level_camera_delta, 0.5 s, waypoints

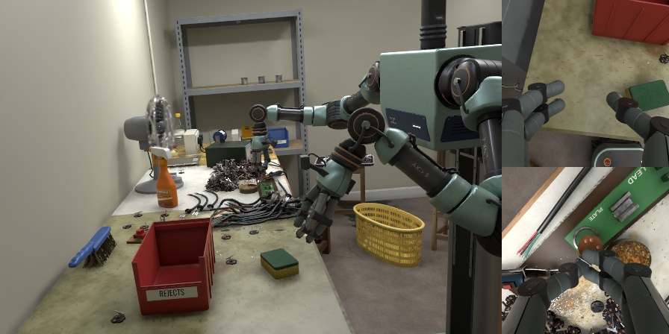R 15 433 1728, 1 100 -5, -61 -3 -79, 0, tips 0 -5 145, 12 5 146, -12 4 146. L 81 331 834, -56 83 -4, -11 -3 99, 47, tips 0 33 145, 12 -31 146, -12 -31 146. Base. Camera 502, -2 23 97, 100 7 0

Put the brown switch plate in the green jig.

R504516502499494499500t500504498i500496498m500498499 L500500500t500500500i500500500m500500500 B500500500
